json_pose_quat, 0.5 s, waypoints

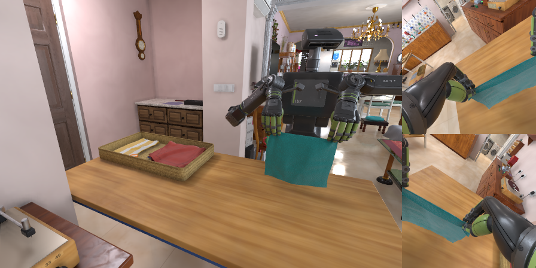R 499 -99 1048, 4 14 -99, 100 2 5, 1, tips 16 34 125, 22 50 126, 4 50 126, -13 47 122, -27 49 110. L 500 90 1051, 4 -14 -99, -100 1 -4, 0, tips 16 -35 125, 22 -49 125, 4 -50 125, -13 -47 122, -28 -49 110. Base. Camera 1334 -22 1295, -85 -44 -31, -46 89 -1
{"right": {"position": [0.499, -0.099, 1.048], "rotation": [0.033, -0.695, -0.715, -0.065], "gripper": 0.001, "thumb": [0.016, 0.034, 0.125], "index": [0.022, 0.050, 0.126], "middle": [0.004, 0.050, 0.126], "ring": [-0.013, 0.047, 0.122], "little": [-0.027, 0.049, 0.110]}, "left": {"position": [0.500, 0.090, 1.051], "rotation": [0.034, 0.701, -0.709, 0.065], "gripper": 0.000, "thumb": [0.016, -0.035, 0.125], "index": [0.022, -0.049, 0.125], "middle": [0.004, -0.050, 0.125], "ring": [-0.013, -0.047, 0.122], "little": [-0.028, -0.049, 0.110]}, "base": [0.000, 0.000, 0.000]}

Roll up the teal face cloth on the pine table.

{"right": {"position": [0.497, -0.098, 1.049], "rotation": [0.032, -0.695, -0.716, -0.062], "thumb": [0.017, 0.053, 0.119], "index": [0.020, 0.040, 0.122], "middle": [0.004, 0.045, 0.123], "ring": [-0.013, 0.047, 0.121]}, "left": {"position": [0.499, 0.092, 1.051], "rotation": [0.032, 0.701, -0.710, 0.062], "thumb": [0.017, -0.055, 0.118], "index": [0.020, -0.041, 0.122], "middle": [0.005, -0.047, 0.123]}}
